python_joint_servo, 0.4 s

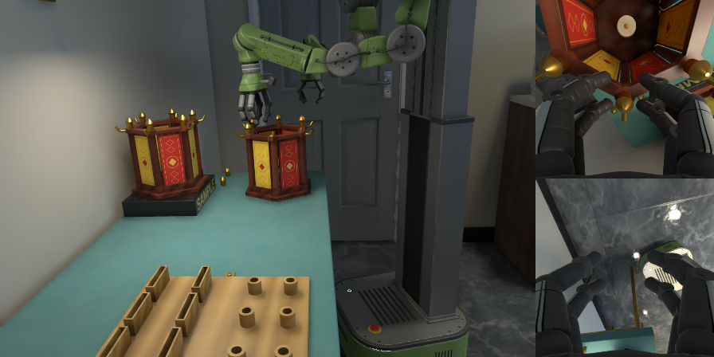R joints 81 -10 63 60 121 146 -114, 152 -616 191, 0 0 -100, -90 43 0, 51, tips 18 -33 147, 18 33 147, -18 32 146, -18 -32 146. L joints -28 6 61 44 120 148 12, 502 -28 224, -3 2 -100, 72 69 -1, 31, tips 18 23 147, 18 -23 147, -18 -23 147, -18 23 147. Torso joints 824. Base. Camera 681 1294 455, -14 -94 -31, -98 17 -6
right.servo_j([1.405, -0.178, 1.091, 1.044, 2.119, 2.555, -1.983])
right.gripper.move(0.051)
right.move_thumb(0.018, -0.033, 0.147)
right.move_index(0.018, 0.033, 0.147)
right.move_middle(-0.018, 0.032, 0.146)
right.move_ring(-0.018, -0.032, 0.146)
left.servo_j([-0.489, 0.113, 1.058, 0.761, 2.093, 2.583, 0.202])
left.gripper.move(0.031)
left.move_thumb(0.018, 0.023, 0.147)
left.move_index(0.018, -0.023, 0.147)
left.move_middle(-0.018, -0.023, 0.147)
left.move_ring(-0.018, 0.023, 0.147)
torso.move(0.824)
base.move(0.000, 0.000, 0.000)

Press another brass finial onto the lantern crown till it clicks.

right.move_thumb(0.018, -0.034, 0.147)
right.move_ring(-0.018, -0.033, 0.146)
left.servo_j([-0.490, 0.113, 1.014, 0.791, 2.121, 2.547, 0.231])
left.gripper.move(0.029)
left.move_thumb(0.018, 0.021, 0.147)
left.move_index(0.018, -0.021, 0.147)
left.move_middle(-0.018, -0.021, 0.147)
left.move_ring(-0.018, 0.021, 0.147)
